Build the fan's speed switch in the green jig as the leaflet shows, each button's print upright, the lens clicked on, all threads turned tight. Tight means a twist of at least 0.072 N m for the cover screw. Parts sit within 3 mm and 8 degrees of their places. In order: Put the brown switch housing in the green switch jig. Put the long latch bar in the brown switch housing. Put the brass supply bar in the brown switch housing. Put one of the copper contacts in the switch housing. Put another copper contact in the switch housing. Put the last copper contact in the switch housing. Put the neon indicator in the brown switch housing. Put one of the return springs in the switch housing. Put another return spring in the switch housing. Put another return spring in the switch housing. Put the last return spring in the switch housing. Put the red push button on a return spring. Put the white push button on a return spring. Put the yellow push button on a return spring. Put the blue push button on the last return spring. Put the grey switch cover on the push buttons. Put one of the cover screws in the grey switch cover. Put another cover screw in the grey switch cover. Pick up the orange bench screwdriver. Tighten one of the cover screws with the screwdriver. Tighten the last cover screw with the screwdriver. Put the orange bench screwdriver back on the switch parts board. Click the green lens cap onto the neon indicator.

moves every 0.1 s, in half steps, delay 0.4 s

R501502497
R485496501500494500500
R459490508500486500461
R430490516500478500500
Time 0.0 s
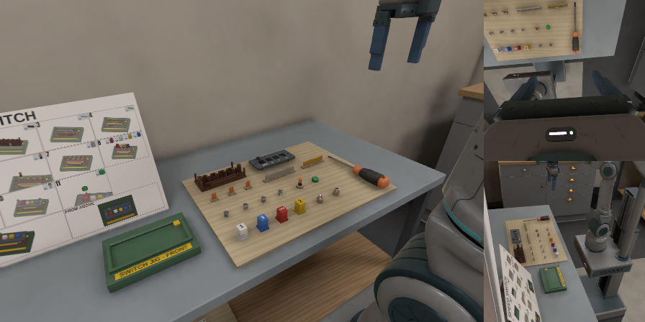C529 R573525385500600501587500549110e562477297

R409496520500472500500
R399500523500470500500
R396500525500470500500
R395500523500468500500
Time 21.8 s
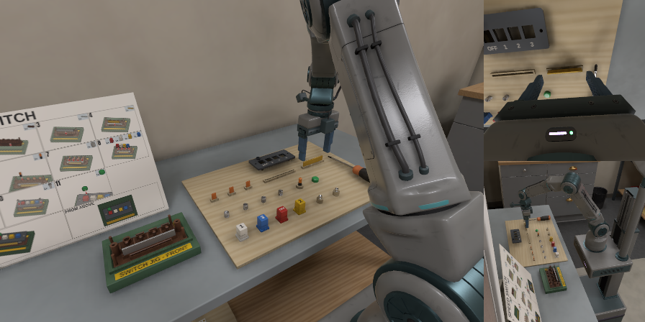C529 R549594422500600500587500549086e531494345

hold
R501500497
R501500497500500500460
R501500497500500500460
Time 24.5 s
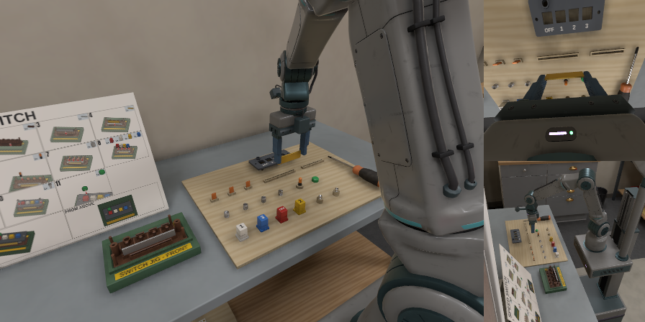C529 R525585402500600501587499549075e531484323

R419500429
R418500428
R419502429499500498500e476504479
R419502429e470506482
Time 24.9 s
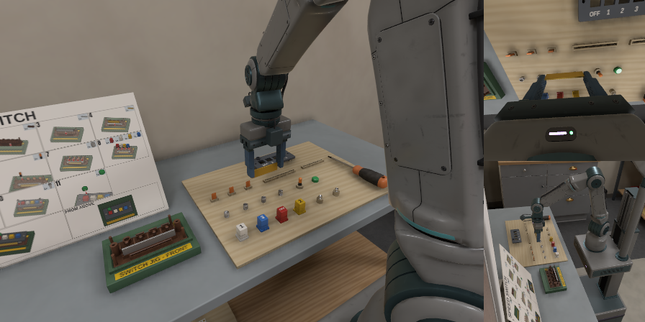C529 R507585386500600501587499549075e533481313

R416500429e471506483
R419500429e469506484
R419502429
R418502428
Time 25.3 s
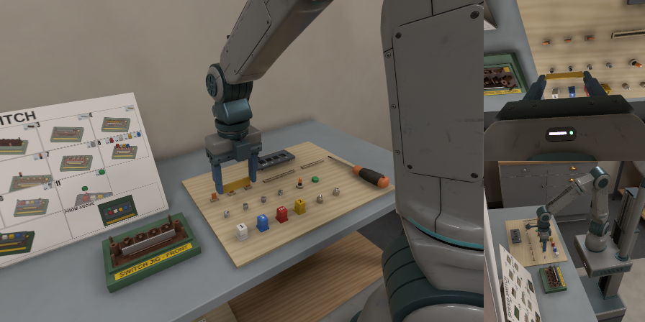C529 R489585371501600501587499548075e532480307

R419502429
R420506431
R430518439
R446528451
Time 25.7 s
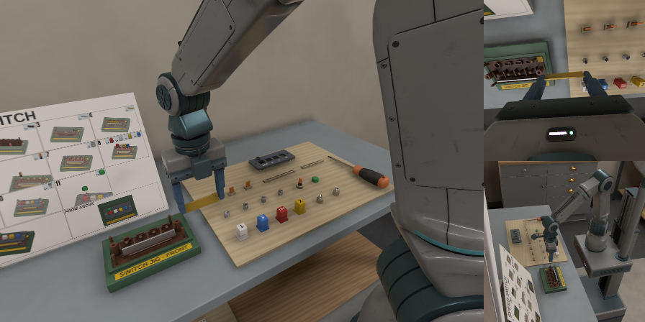C529 R471585356501600501587499548075e527481303

R470528473
R493522490
R502512499
hold
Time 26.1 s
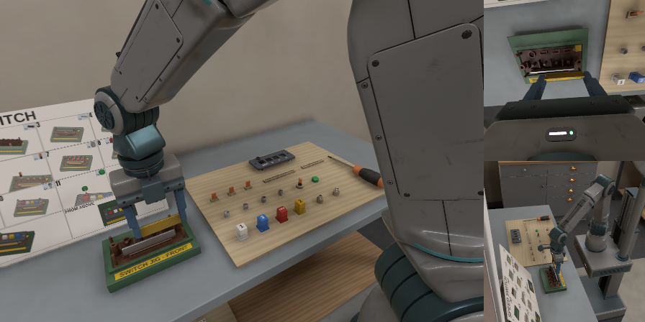C529 R454587341501600500587499548075e519484300

hold
hold
R503504496501502502500
R503508496499502503500
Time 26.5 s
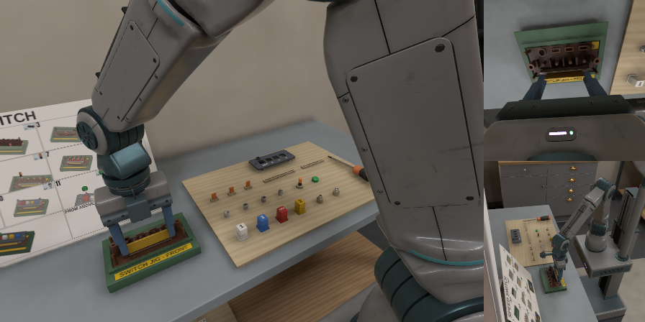C529 R450592338500600500587499549075e515485299

R504510498
R502512499
R501512497
R502512499
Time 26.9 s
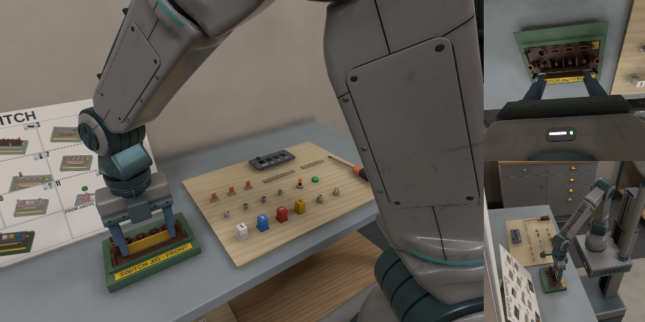C529 R450592338500600500588500548075e515485299

hold
hold
R501502497500500500500
hold
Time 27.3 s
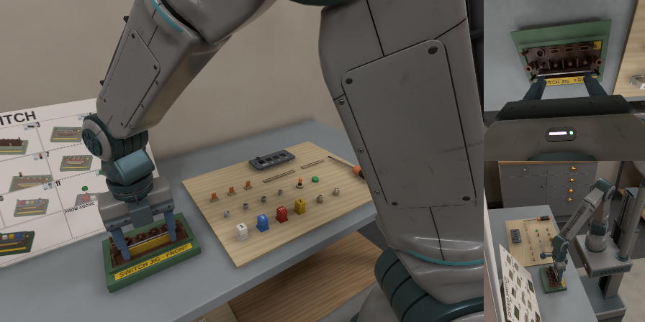C529 R450595338499600500588501548075e514486299

hold
hold
R502502499500500500510
R502502499500500500506
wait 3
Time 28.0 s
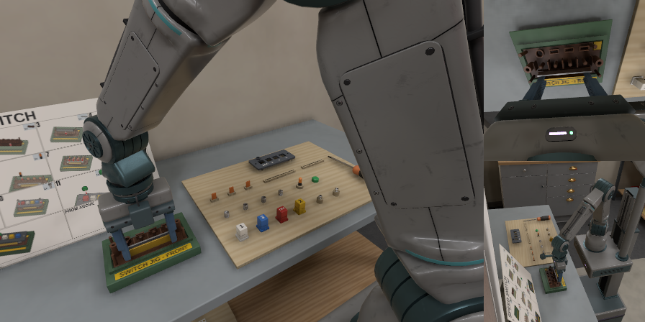C529 R450595338500600500588500548078e513486299

hold
R501482497
R503466501500498500500
R511466512500484500500
R517478525500470500460
R521488532500462500460
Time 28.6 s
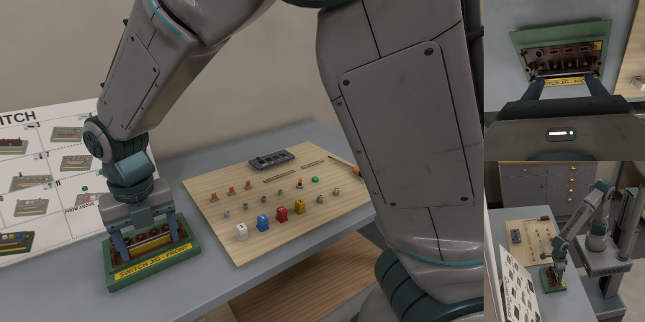C529 R450595338500600500588500548081e513486299

R523494535500462500460
R524498537500462500474
R524500537500462500500
R526502536500462500500e494504514
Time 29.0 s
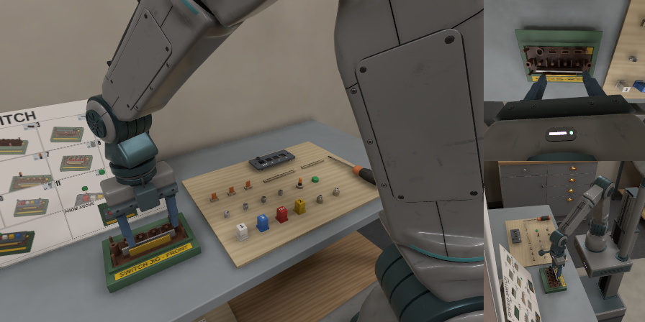C529 R453588342500600500580500560057e517484300

R526502536500462500500
R524500537500462500500
R525500539501462502500
R525502539503462501500
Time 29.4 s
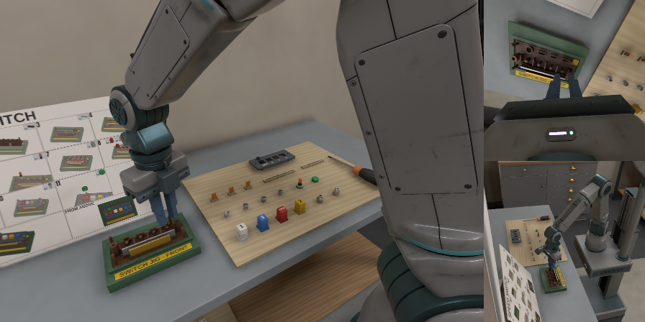C529 R457588350500600500559500581016e519484304

R524502537502462499500
R524500537500462500500
R526500536500462500500
R526500536500462500500
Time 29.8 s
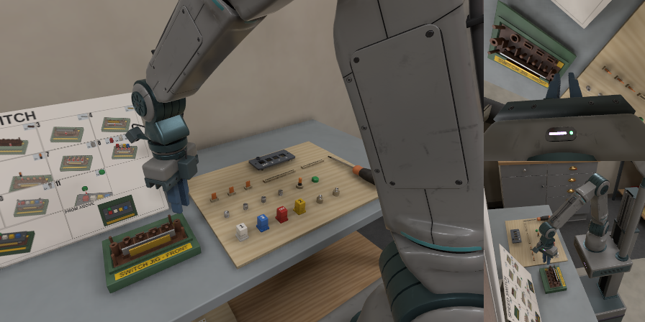C529 R463588359500600500534500594016e520484307

R524502537500462500500
R525504539500462500500
R524506537502462499500
R523510535503462501500
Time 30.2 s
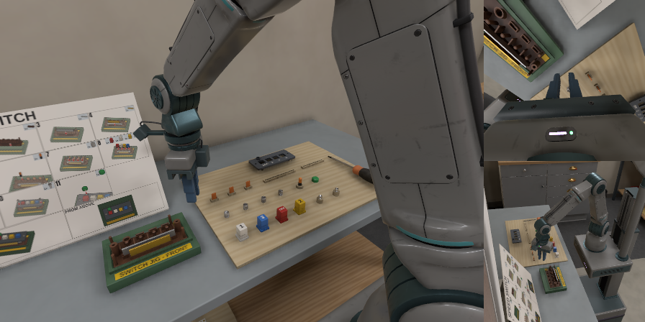C529 R468588367500600500505500600016e521484311

R522516534501462502500
R518524527500464500500
R512530519500466500500
R506520508500480500500
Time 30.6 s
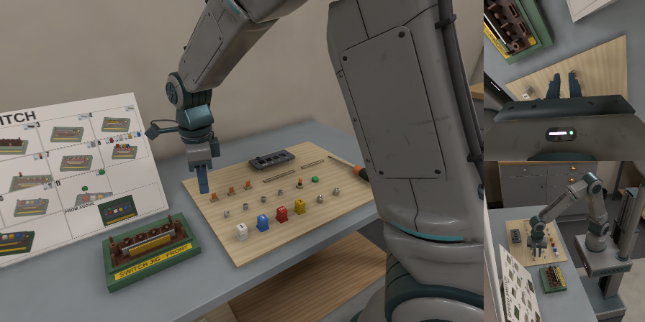C529 R472589376500600501477500597016e522485316

hold
hold
R501502497
hold
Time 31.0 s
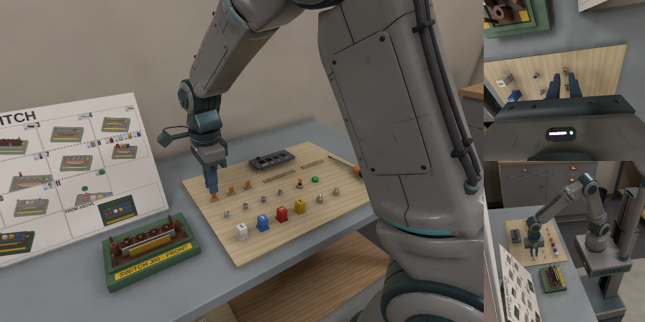C529 R476594382500600500453500588016e521486321

R501508497500498500500
R499516498
R499520498
R502520499503500501500
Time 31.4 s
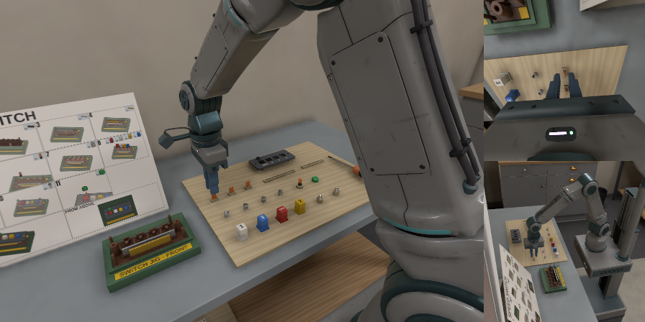C529 R476594382500600500452500588016e521487321

R502512499
hold
hold
R501500497500500500484
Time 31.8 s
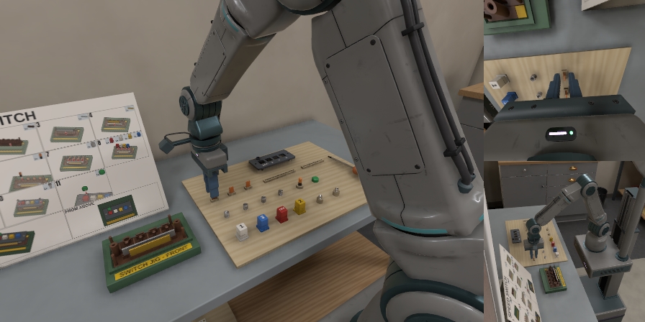C529 R475597382500600500451500587016e520487322

hold
hold
hold
hold
hold
